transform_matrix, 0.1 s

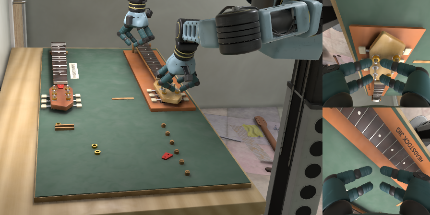R 474 -265 102, 0 0 -100, -78 63 0, 13, tips 19 -15 109, 19 15 109, -19 14 109, -19 -14 109. L 362 27 60, 6 -36 -93, 99 14 1, 13, tips 19 14 109, 19 -15 109, -19 -14 109, -19 14 109. Base. Camera 580 1346 574, -12 -91 -40, -99 10 7
right matrix: -0.625 -0.781 0.002 0.474 -0.781 0.625 -0.001 -0.265 0.000 -0.002 -1.000 0.102; gripper: 0.013; thumb: 0.019 -0.015 0.109; index: 0.019 0.015 0.109; middle: -0.019 0.014 0.109; ring: -0.019 -0.014 0.109
left matrix: -0.127 0.990 0.058 0.362 0.923 0.140 -0.359 0.027 -0.363 0.008 -0.932 0.060; gripper: 0.013; thumb: 0.019 0.014 0.109; index: 0.019 -0.015 0.109; middle: -0.019 -0.014 0.109; ring: -0.019 0.014 0.109
base: 0.000 0.000 0.000

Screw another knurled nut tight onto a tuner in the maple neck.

right matrix: -0.625 -0.780 0.002 0.474 -0.780 0.625 -0.001 -0.265 0.000 -0.002 -1.000 0.102; thumb: 0.019 -0.015 0.110; index: 0.019 0.014 0.109
left matrix: -0.636 0.728 0.256 0.374 0.678 0.685 -0.266 0.032 -0.369 0.004 -0.929 0.059; thumb: 0.019 0.015 0.109
